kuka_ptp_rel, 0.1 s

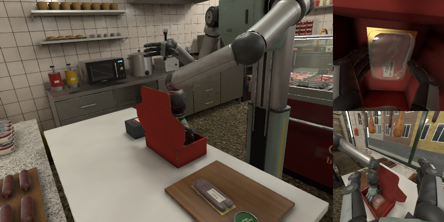R joints 1 22 15 135 -66 -5 136, 495 -104 1290, 58 81 -7, 81 -56 16, 126, tips 0 -75 145, 23 74 147, 0 74 147, -23 74 147. L joints 66 19 -97 72 -66 -16 -28, 532 87 883, 1 -4 -100, 98 18 0, 88, tips 0 54 145, 23 -52 147, 0 -51 147, -23 -51 147. Torso joints 924. Base. Camera 886 822 1354, -37 -87 -33, -91 41 -8

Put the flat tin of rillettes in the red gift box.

L: PTP_REL {A1 0.27, A2 0.18, A3 0.19, A4 0.50, A5 -0.43, A6 0.01, A7 0.33}
L: GRIP(89.7)
L: SET_index({index_x 0.0, index_y -1.3, index_z 0.0})
L: SET_middle({middle_x 0.0, middle_y -1.3, middle_z 0.1})
L: SET_ring({ring_x 0.0, ring_y -1.4, ring_z 0.0})
